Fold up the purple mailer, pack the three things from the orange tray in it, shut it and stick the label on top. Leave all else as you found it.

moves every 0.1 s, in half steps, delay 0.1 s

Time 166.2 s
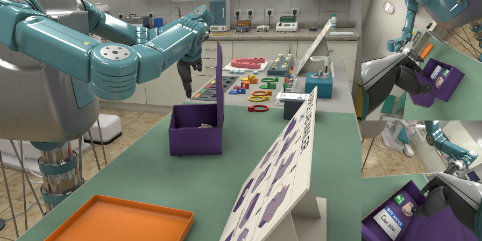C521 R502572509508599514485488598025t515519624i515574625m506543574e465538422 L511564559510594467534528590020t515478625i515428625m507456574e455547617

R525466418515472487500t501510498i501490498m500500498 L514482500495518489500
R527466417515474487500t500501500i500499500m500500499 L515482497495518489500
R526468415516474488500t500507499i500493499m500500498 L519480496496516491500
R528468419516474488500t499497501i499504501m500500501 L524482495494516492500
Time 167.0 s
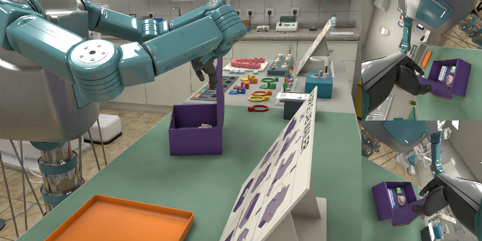C521 R516557477516590542447472580020t515522625i515571625m506543574e461534414 L521557557514589457558528577020t515478625i515428625m507456574e466539607

R530498504 L516498498
hold
hold
hold
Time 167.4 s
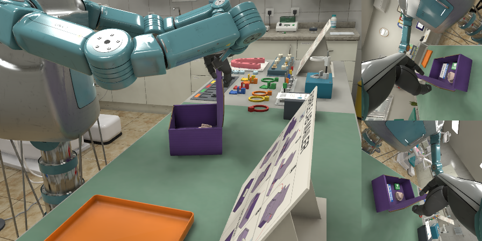C521 R523556476516589543445472579020t515522624i515572625m506543574e466531420 L525556557514589457559528576020t515478625i515428625m507456574e469535603

R508530514e503504508 L508528487
R511556526 L513554474
R512552524 L512552475
R506532515500504500500t500503500i500498500 L506532484500498500500t500497500i500501501
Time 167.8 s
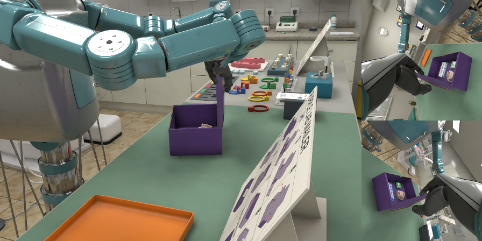C521 R524562479516589542445472579020t515522624i515572625m506543574e467532422 L526562554514589457558528576020t515478625i515428625m507456574e470537601

R499514508501518504500 L500514493500484503500t500496499i500501500
R495504503502530506500t501510498i501490498m500500498 L495504496499470506500t501489498i501509499m500500499
R496500501502536506500t500501500i500499500m500501500 L494500499499462508500t500499500i500501500m499500501e465532544
R497498502501538509500t501508499i501493499m500500499 L494500499499462508500t500493499i500508499m500500499
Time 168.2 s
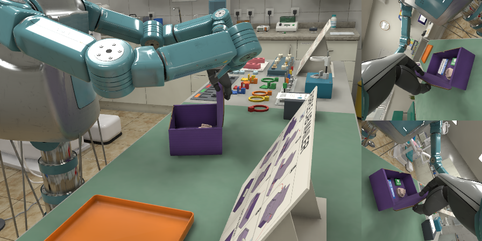C521 R525566481518590540456471585014t515526624i515568625m506543574e464536420 L527566552517589458549529582014t516473624i516431625m507456574e467542602

R494498502501538512500t501508498i501492498m500500497 L493500497498462511500t499504501i499499501m500500501
R491500504502536513500t501505499i500496499 L492500496499464513500i499499500
R489500505500536514500t501501500m500500497 L490500497502464516500t501505501i499498500
R489500505499536516500m500500498 L489500495502464516500
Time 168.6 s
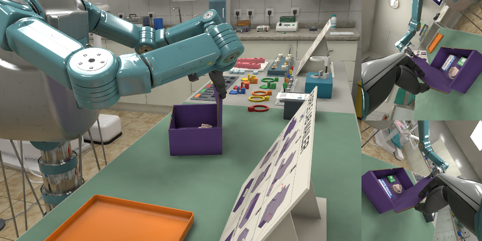C521 R524566481522591535483468593007t514531623i516563624m506543571e458539412 L526566551520591463522532592014t514473624i515433626m507457574e460547610

R489500505500536517500t502500500i499500500m500500499e480490472 L489500495502464516500
R489500505500536517500t502498500i499502501m500500502 L489500495500464517500t503500500
R492500506503536518500t502497501i499504501m500499504 L489502495497466517500t503499500
R492502506507534517500t503498501i499503501 L491502494494466516500t503498500
